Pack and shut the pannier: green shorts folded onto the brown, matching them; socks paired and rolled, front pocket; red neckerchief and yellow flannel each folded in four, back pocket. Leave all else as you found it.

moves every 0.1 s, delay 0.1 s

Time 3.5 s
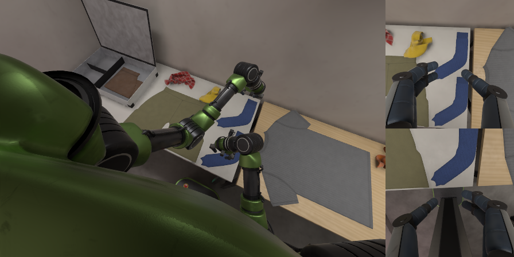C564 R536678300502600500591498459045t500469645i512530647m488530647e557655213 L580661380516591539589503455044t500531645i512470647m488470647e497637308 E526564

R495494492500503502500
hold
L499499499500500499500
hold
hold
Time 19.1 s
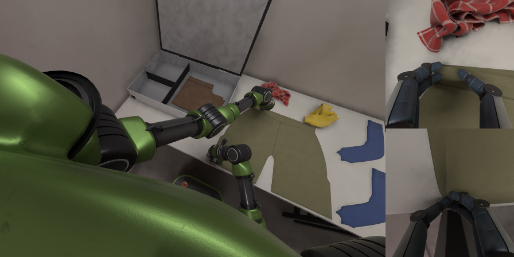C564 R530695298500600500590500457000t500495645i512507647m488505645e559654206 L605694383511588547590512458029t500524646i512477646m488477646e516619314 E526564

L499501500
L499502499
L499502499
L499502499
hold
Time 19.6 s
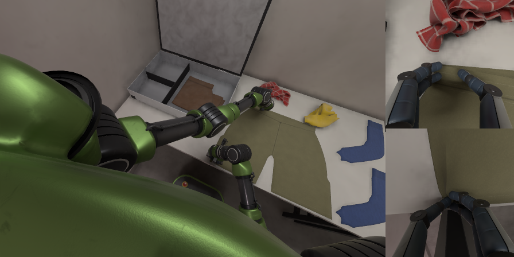C564 R530695298500600500590500457000t500495645i512507647m488505645e559654206 L605695383511588547590512458029t500524646i512477646m488477646e517618315 E526564

hold
L498501499
Lt500501500
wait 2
Lt500496500i500505500m500505500
hold
Lt500496500i500505500
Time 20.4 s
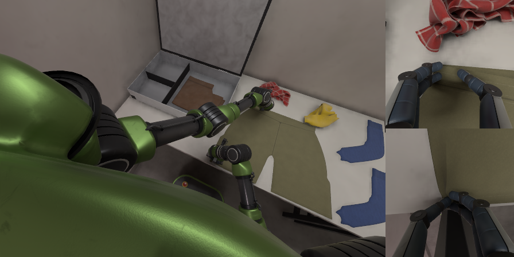C564 R530695298500600500590500457000t500495645i512507647m488505645e559654206 L605695383511588547590512458026t500522645i512480647m488479647e517618315 E526564

L499501499t500496500i500505500m500505500
Lt500495500i500505500m500505500
Lt500495500i500505500m500505500
Lt500495500i500505500m500505500
Lt500495500i500505500m500505500
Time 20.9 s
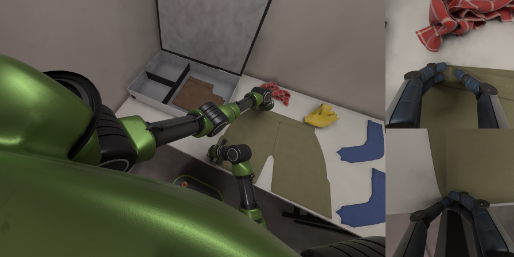C564 R531695298500600500590500457000t500495645i512507647m488505645e559654206 L605695384510588547590512458014t500516646i512487647m488483647e518617315 E526564

Lt500495500i500505500m500506500
L498501499t500494500i500505500m500501500
Lt500494500i500505500
L498501499t500494500i500505500
Lt500493499i500505500
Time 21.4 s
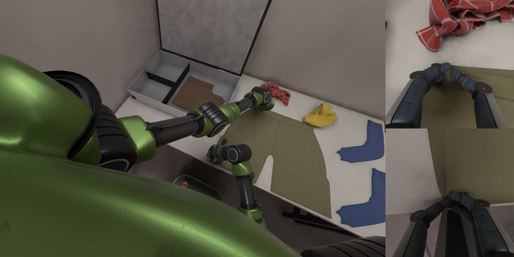C564 R530695298500600500590500457000t500495645i512507647m488505645e559654206 L605695383510588547590512458003t500509647i512495647m488484647e517617315 E526564

Lt500493499i500505500
Lt500493497i500504498m500505499
Lt500483491i500512494m500514495
Lt500475484i500520489m500522491
Lt500474483i500522487m500522490
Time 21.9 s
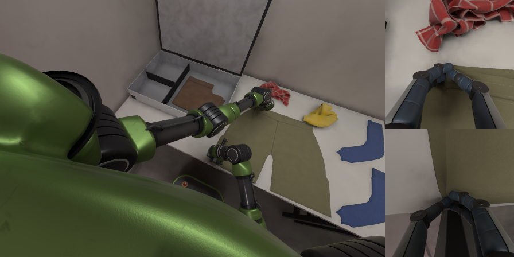C564 R530695298500600500590500457000t500495645i512507647m488505645e559654206 L605695383511588547590512458000t500502644i512498646m488489645e517618315 E526564

Lt500477484
Li500519488m500519491
hold
hold
L499501500
Lt500478485i500518489
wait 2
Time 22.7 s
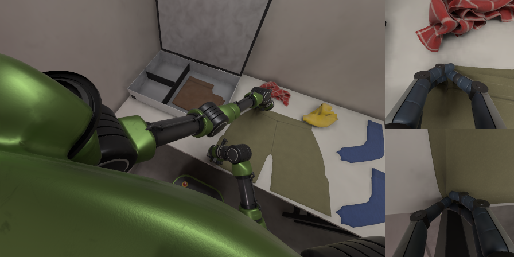C564 R531695298500600500590500457000t500495645i512507647m488505645e559654206 L605695383510588547590512458000t500501643i512500645m488489645e518617315 E526564

hold
R500498499 L498499499
R501494499 L499496499500500499500
R501489499 L499493499500500498500
R501485499 L499490499499500497500
R501481499500499500500 L499487499499500497500
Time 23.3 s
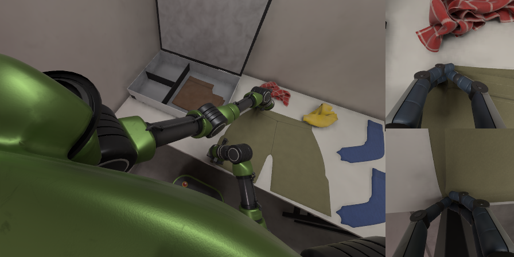C564 R531693297500600500590500457000t500495645i512507647m488504645e559654206 L605694383511588547590511458000t500501643i512500645m488489645e516618314 E526564

R502480498 L500485498499500497500
R502480498 L500486498499500497500
R502482498499500500500 L500487498499500497500
R501485499 L500489499
R501489499 L500492499499500498500
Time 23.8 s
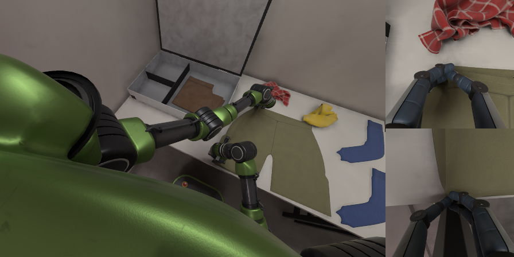C564 R532685297500600500591500458000t500495645i512507647m488504645e559654207 L605688383515588545590506457000t500501643i512500645m488489645e513623313 E526564

R500493499t500528482
L499497500
hold
hold
Rm500482490
hold
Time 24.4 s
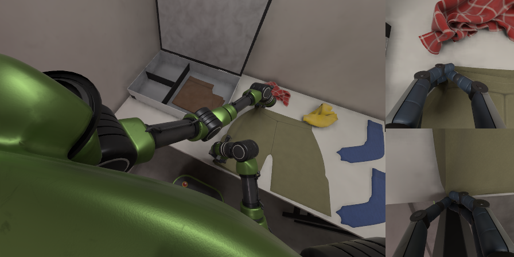C564 R532683297500600499591500458000t500495645i512507647m488504645e558654208 L605687383516588545590505457000t500501643i512500645m488489645e513623313 E526564

R500497499 L500497499
R502493498500500499500 L501494499500500499500
R505487496501500497500 L502490498499500498500
R509481494501500496500 L503487497498500497500
R512477492501500495500 L504485497497500496500
R515475491501500494500 L506483496497500495500
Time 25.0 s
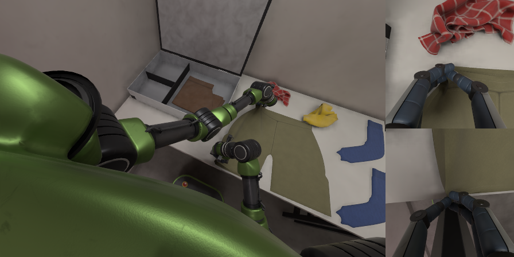C564 R534679296503600500591498458000t500495645i512507647m488504645e558654208 L606685382518588543590503457000t500501643i512500645m488489645e513623313 E526564

R517475490501500494500 L507484496498500495500
R519477489501500495500 L508485495498500495500
R521479489501500496500 L508488495499500495500
R522480488501500497500 L509489495
R523481487502500497500 L510490494500500497500
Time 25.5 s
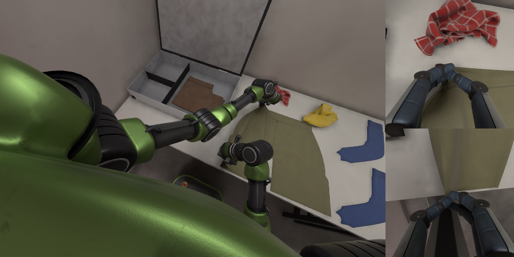C564 R543670292509600502590493458000t500495645i512507647m488504645e558654207 L610679381524588541590495457000t500500643i512500645m488489645e512624312 E526564

R525483486502500498500 L511491494501500497500
R525485486502500498500 L510492494
R524488488 L509494494501499498500
R519491490 L508495495501500498500
R512495494501500499500 L506497496
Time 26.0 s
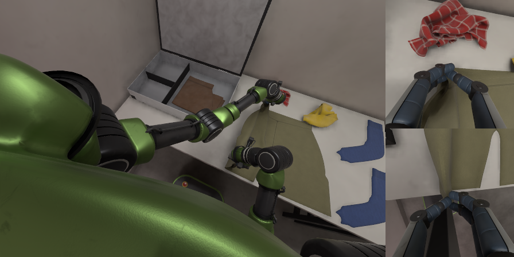C564 R553663287511599505590492457000t500495645i512507647m488504645e555653205 L614676379527587542590493458000t500500643i512500645m488489645e514623312 E526564

L504498497
hold
hold
hold
hold
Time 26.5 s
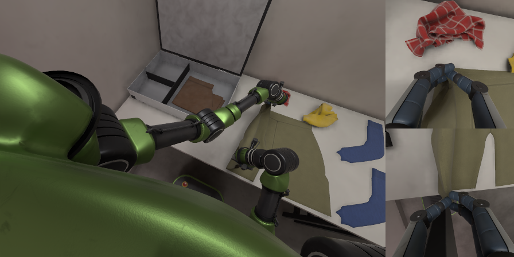C564 R555663286512599506590492457000t500495645i512507647m488504645e554653204 L616676378528586542590492457000t500500643i512500645m488489645e515623311 E526564

hold
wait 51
B500497500
B500487500
B500473500
B500462499
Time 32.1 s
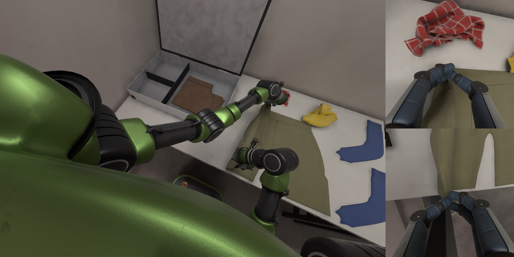C564 R556662286512599505590491457000t500495645i512507647m488504645e556653203 L617675377528586542590491457000t500500643i512500645m488489645e516623310 E526564

B500459499
B500467499
B500482500
hold
B500500500
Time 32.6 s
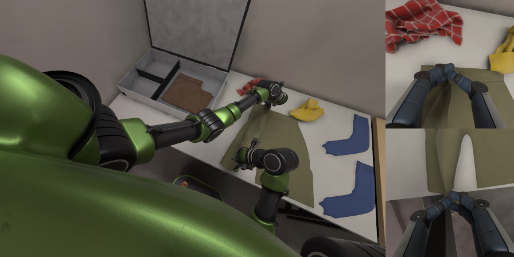C564 R554663287511599506590493457000t500495645i512507647m488504645e550653206 L614676379527586542590493457000t500500643i512500645m488489645e511623313 E526564

B500500500
B500497500
B500495500
B500493500
B500493500
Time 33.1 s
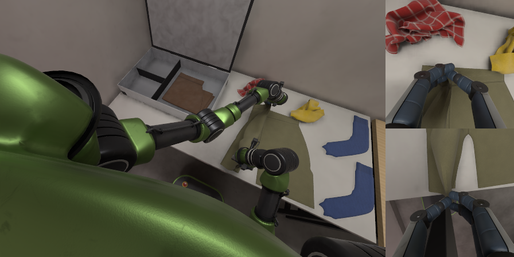C564 R555663286512599506590492457000t500495645i512507647m488504645e554653204 L616676378528586542590492457000t500500643i512500645m488489645e515623311 E526564

B500493500
B500492500
L498499500 B500491500
B500491499
B500490499
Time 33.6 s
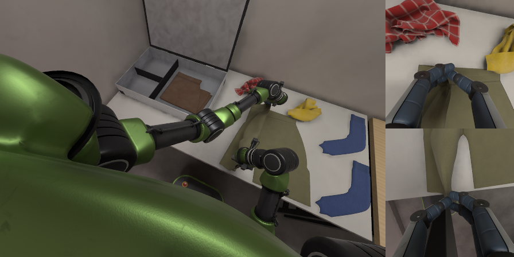C564 R556663286512599506590491457000t500495645i512507647m488504645e555653204 L616676378528586542590492457000t500500643i512500645m488489645e515623311 E526564

B500489500
B500489500
B500489500
B500489500
B500489500
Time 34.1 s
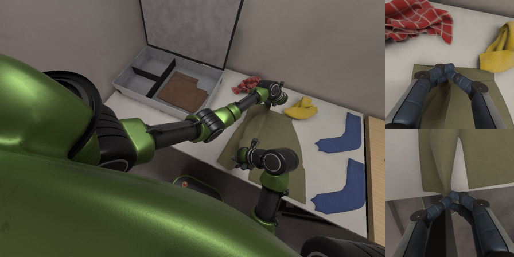C564 R555663286512599506590492457000t500495645i512507647m488504645e555653204 L616676378528586542590492457000t500500643i512500645m488489645e515622311 E526564

B500489500
B500489500
B500489500
B500490499
B500490499
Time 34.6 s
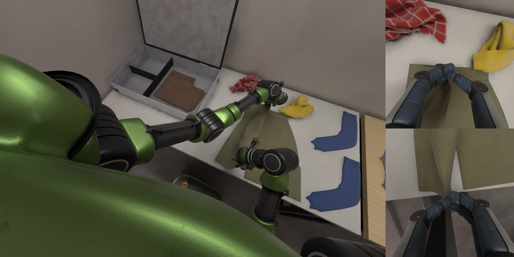C564 R555663286512599506590492457000t500495645i512507647m488504645e554653204 L616676378528586542590492457000t500500643i512500645m488489645e515622311 E526564

B500491500
B500492500
B500493500
B500493500
B500494500
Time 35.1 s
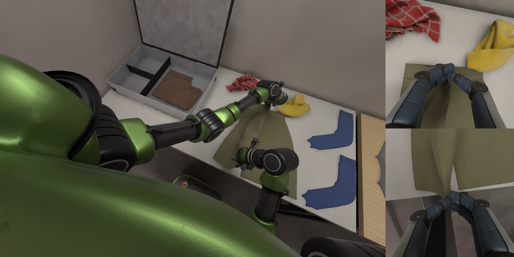C564 R555663286512599506590492457000t500495645i512507647m488504645e554653204 L616676378528586542590492457000t500500643i512500645m488489645e515622311 E526564

B500495500
B500496500
B500497500
B500498500
hold
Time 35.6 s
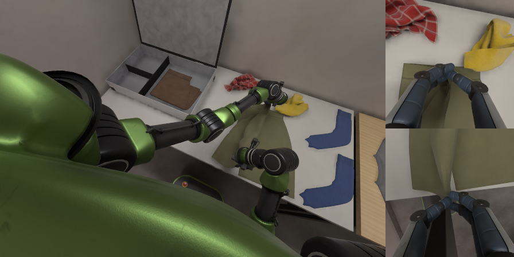C564 R555663286512599506590492457000t500495645i512507647m488504645e554653204 L616676378528586542590492457000t500500643i512500645m488489645e515622311 E526564

hold
B500499500
B500498500
B500497500
B500496500
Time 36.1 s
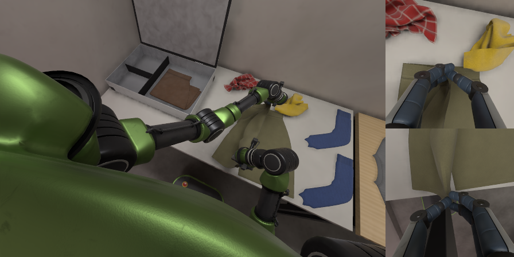C564 R555663286512599506590492457000t500495645i512507647m488504645e554653204 L616676378528586542590492457000t500500643i512500645m488489645e515623311 E526564

B500495500
B500495500
B500495500
B500495500
B500495500
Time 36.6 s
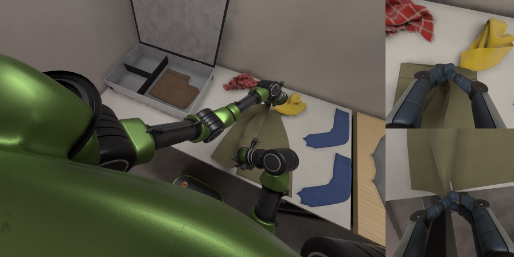C564 R555663286512599506590492457000t500495645i512507647m488504645e554653204 L616676378528586542590492457000t500500643i512500645m488489645e515623311 E526564

B500495500
B500495500
B500496500
B500497499
B500497499
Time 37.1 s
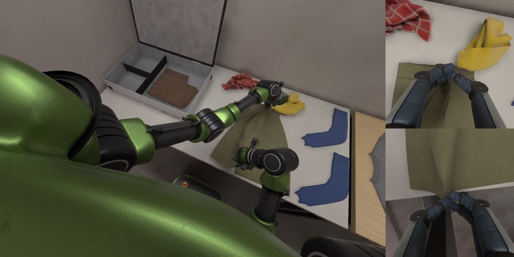C564 R555663286512599506590492457000t500495645i512507647m488504645e554653204 L616676378528586542590492457000t500500643i512500645m488489645e514623311 E526564

hold
hold
hold
hold
hold
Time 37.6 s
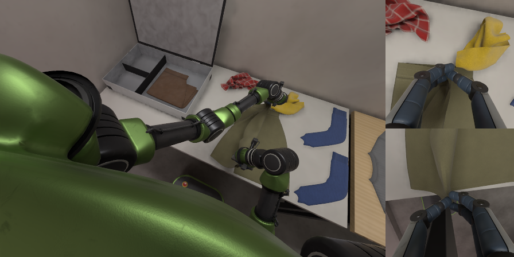C564 R555663286512599506590492457000t500495645i512507647m488504645e554653204 L616676378528586542590492457000t500500643i512500645m488489645e515623311 E526564

L498499500 B500499500
L496499500 B500497500
L495499501 B500496500
L494499502 B500495500
L493499503 B500493500
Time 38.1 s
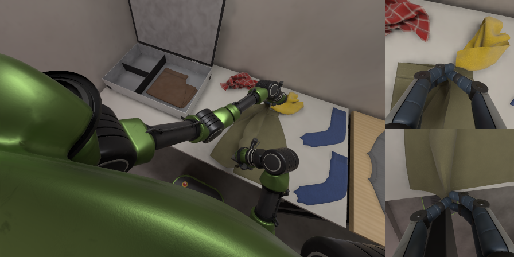C564 R555663286512599506590492457000t500495645i512507647m488504645e554653204 L615676378528586542590492457000t500500643i512500645m488489645e514623311 E526564

L491499503 B500492501
L490499503 B500491501
L489499504 B500490500
L487499505 B500488500
L486499506 B500487500
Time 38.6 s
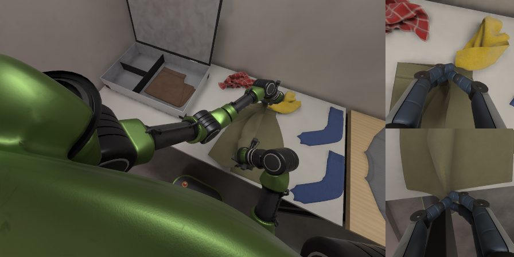C564 R555663286512599506590492457000t500495645i512507647m488504645e554653204 L611676380528586542590492457000t500500643i512500645m488489645e511626311 E526564

L485499506 B500486501
L485499506 B500486501
L483499507 B500485501
L482498508 B500485500
L482499508 B500484500
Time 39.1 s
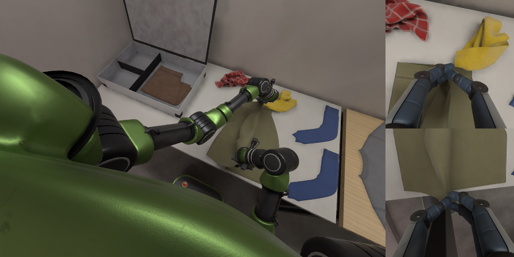C564 R555663286512599506590492457000t500495645i512507647m488504645e554653204 L605676383528586542590492457000t500500643i512500645m488489645e507629311 E526564

L482499508 B500483500
L481500508 B500482501
L481499508500501500500 B500482501
L481499508 B500483501
L480499508 B500483500
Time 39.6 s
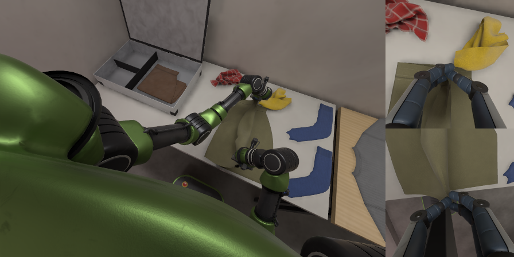C564 R555663286512599506590492457000t500495645i512507647m488504645e554653204 L597676386528586542590492457000t500500643i512500645m488489645e502632312 E526564

L480499509 B500482500
L480499509 B500482501
L481499508 B500483501
L481499508 B500483501
L481499508 B500484500
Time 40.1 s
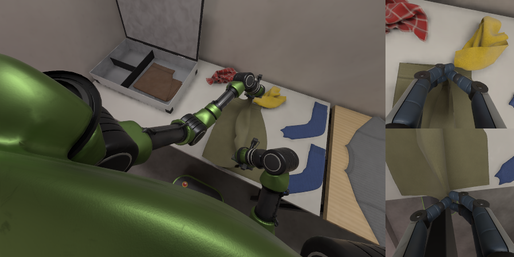C564 R555663286512599506590492457000t500495645i512507647m488504645e553653204 L591676390528586542590492456000t500500643i512500645m488489645e498634313 E526564

L482499508 B500484500
L483499507 B500485500
L484499506 B500486501
L485499506 B500487501
L485499506 B500487500
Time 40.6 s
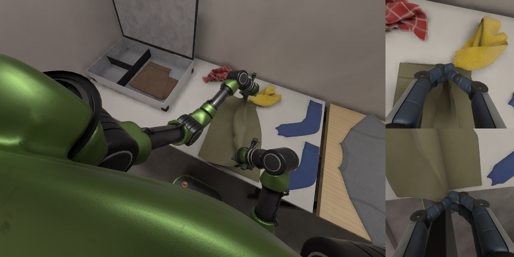C564 R555663286512599506590492457000t500495645i512507647m488504645e553653204 L584676393528586542590492456000t500500643i512500645m488489645e495635313 E526564

L486499506 B500488500
L488499505 B500490500
L489499505 B500491501
L490499504 B500492500
L492499503 B500493500
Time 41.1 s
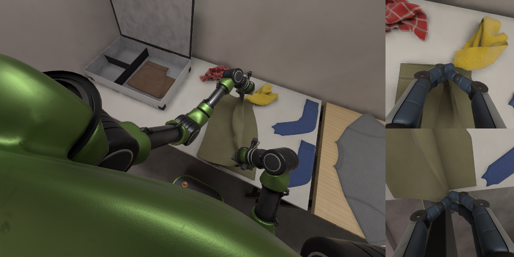C564 R555663286512599506590492457000t500495645i512507647m488504645e554653204 L579676395528586542590492456000t500500643i512500645m488489645e492636313 E526564

L493499502 B500495500
B500496501
L495499501
hold
hold
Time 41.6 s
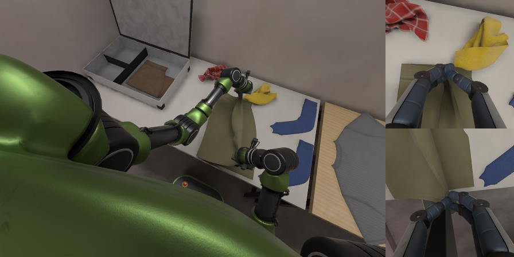C564 R555663286512599506590492457000t500495645i512507647m488504645e554653204 L577676396528586542590492456000t500500643i512500645m488489645e492637313 E526564

hold
hold
hold
hold
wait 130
R503503498501500501500 L501501498501500502500
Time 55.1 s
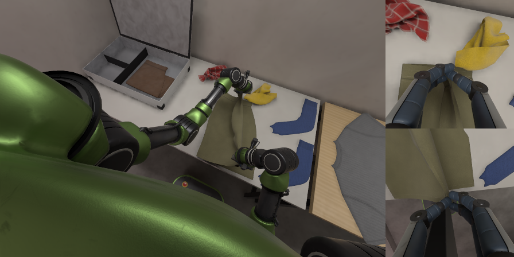C564 R555663286512599506590492457000t500495645i512507647m488504645e554653204 L577675396528586542590492456000t500500643i512500645m488489645e492637313 E526564

R506507496 L504503497502500504500
R511513494502500503500 L507507496504500507500
R515518493503500504500 L510509495505500509500
R518522492504500504500 L512512494506500511500
R520524492505500504500 L513513494506500512500
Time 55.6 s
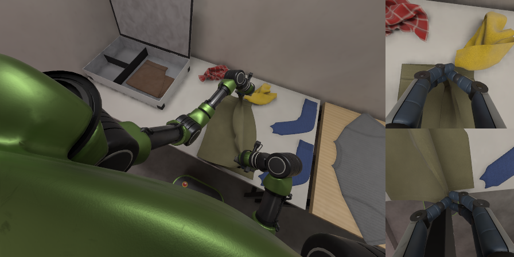C564 R560668284508599509590497457000t500495645i512507647m488504645e550652198 L579679395520587546590502456000t500500643i512500645m488489645e495635313 E526564

R519526492505501505500 L513514494507500513500
R519527492505501505500 L512514494507500513500
R517528492504500504500 L512515493507500513500
R517528493503500503500 L511515493507500514500
R516529493502500502500 L511516493507499514500
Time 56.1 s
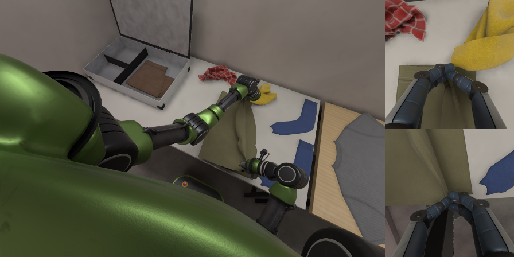C564 R567678282502599514590505457000t500495645i512507647m488504645e542650195 L584685393505585553588521457000t500500643i512500645m488489645e501632312 E526564

R515529494501500502500 L511515494507499515500
R513528494 L510514494507500514500
R511525495501500501500 L508512495506500512500
R508520496 L506510495505501509500
R505514497 L504507496504500507500
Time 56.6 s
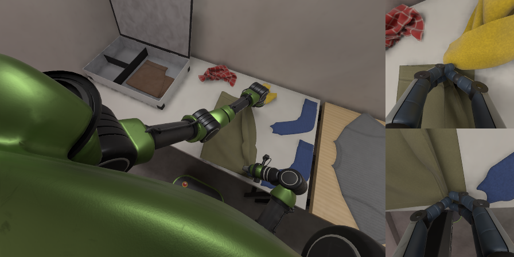C564 R573690280499599516590508457000t500495645i512507647m488504645e537649196 L588691392489579561582542461000t500500643i512500645m488489645e511625312 E526564

R502508499500500500500
hold
hold
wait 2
Ri500477488
Rt500519488i500484492m500489494 Lt500487491i500510493m500513494
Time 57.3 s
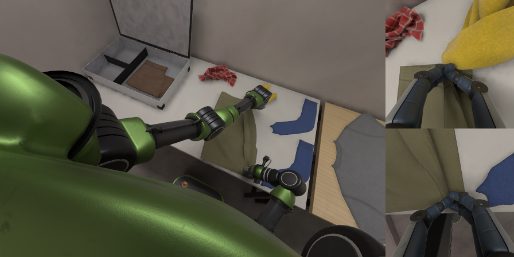C564 R574693280498599516590509457000t500495645i512507647m488504645e536649197 L589692391485577563580547462000t500500643i512500645m488489645e515621313 E526564

Rt500501496i500500497m500503499 Lt500505499i500494499m500501499
Rt500485500i500512500m500515501 Lt500519502i500485501m500491501
Rt500483501i500515500m500517502 Lt500522503i500483502m500489502
Rt500483502m500515502 Lt500518503i500484502m500489502
Rt500493501i500506501m500506501 Lt500507501m500495501
Rt500499500
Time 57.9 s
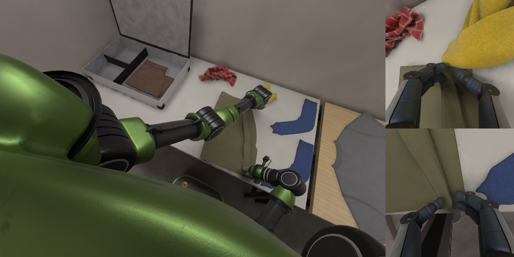C564 R574693280498599516590509457024t500479645i512520646m488520646e536649197 L589692391485577563580547462022t500521645i512484646m488480646e515621313 E526564

hold
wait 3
R504499497498500499500 L504499497499500498500
R508499496496500497500 L509497494498500495500
R512497495494500495500 L511494492496500492500
R514495496493500494500 L509489491495500490500
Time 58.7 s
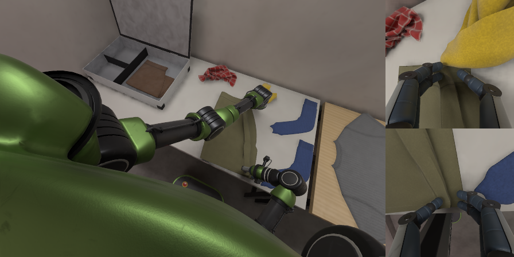C564 R576693279500599514590506457027t500478645i512522647m488522647e537650198 L591692390487578562581544461026t500522645i512479646m488479647e515621312 E526564

R515487500494500495500 L503483490493500489500
R515480505495500496500 L498475490492500489500
R514473510497500496500 L494470489492499489500
R512470513498500496500 L492468489492499489500
R510470515501502497500 L490470488493499491500
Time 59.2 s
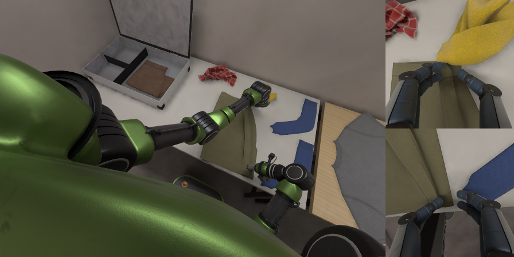C564 R582687280506600507590498457027t500478645i512522647m488522647e541652203 L592685386498584555586529458026t500523645i512479646m488479647e510627310 E526564

R509472516504504497500 L489471489493500492500
R508474518506506497500 L487473491494500493500
R508475519507507497500 L484475492494500493500
R508476520508507498500 L481476494494500493500
R509478521508507498500 L479477495494500493500
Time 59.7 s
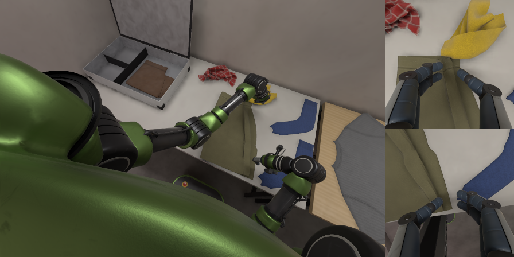C564 R586675288511599512587496451027t500478645i512522647m488522647e547654210 L587673382510588546589513457026t500523645i512479646m488479647e501635308 E526564

R508480520508506498500 L478479497494500493500
R507483519506506498500 L480482498495499494500
R505486515505505498500 L482487499496499496500
R504489512504504498500 L487490499497500497500
R502494507 L492494499
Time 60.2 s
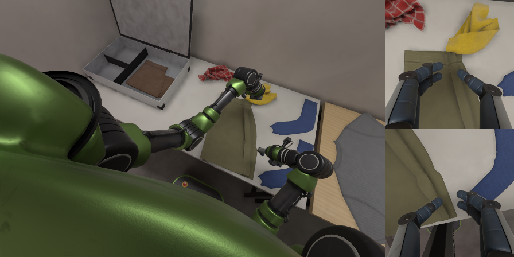C564 R589668295515597519583499444027t500478645i512522647m488522647e550654213 L580666381517590540590503457026t500523645i512479646m488479647e496638308 E526564

hold
hold
hold
hold
R495501503499498501500t500505500i500494500m500494500
R491503507498496501500
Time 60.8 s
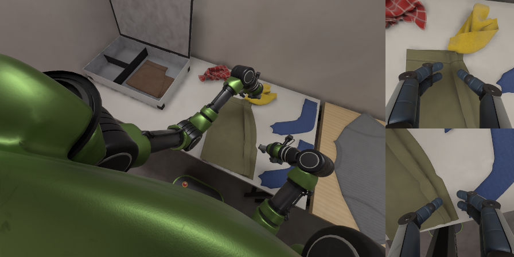C564 R590667297516596521582499442027t500478645i512521647m488521647e551655214 L579664380518591538590500456026t500523645i512479646m488479647e495638308 E526564

R486507512497494502500t500505500i500494500m500494500
R482511515496492502500t500505500i500494500m500494500
R479515518495491503500t500505500i500494500m500494500
R479518519494489503500t500505500
R480520519494489504500t500506498i500494498m500495498
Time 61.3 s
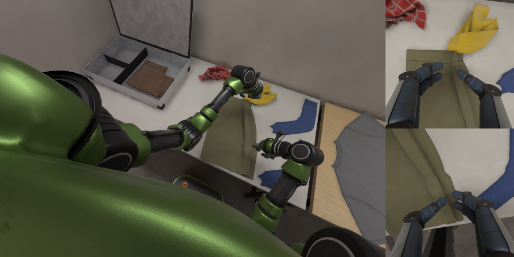C564 R583672304511598516588498452007t500487646i512511647m488511647e555655218 L579664380518591538590501456026t500523645i512479646m488479647e495638308 E526564

R481522518494489504500t500502500i500499500m500499500
R483523517494489504500
R484524516494489504500i500501500
R486526515493490504500
R488528514492492504500
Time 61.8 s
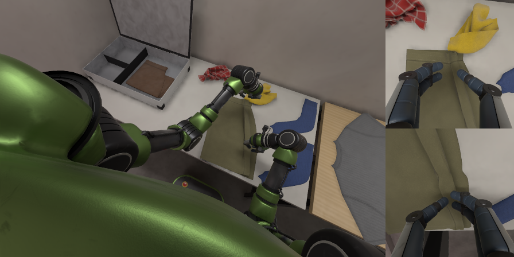C564 R576682311503600508594499466004t500489645i512510646m488510647e558655225 L579664380518591538590501456026t500523645i512479646m488479647e495638308 E526564

R491528511493493503500
R494526507494494502500
R497521503
R498516501
hold
